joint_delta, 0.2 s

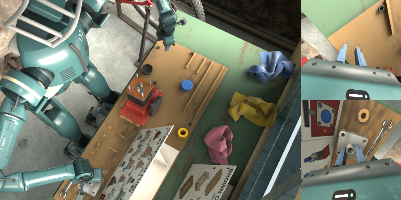R joints 77 77 -98 120 -104 74 -76, 351 -333 59, 0 0 -100, -84 -54 0, 27. L joints 93 87 -116 123 77 -70 82, 318 381 60, 0 0 -100, 69 -72 0, 25. Torso joints 385. Base. Camera 750 -527 1696, -20 35 -91, 87 48 -1

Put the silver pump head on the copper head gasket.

R500500500500500501500474 B500500500
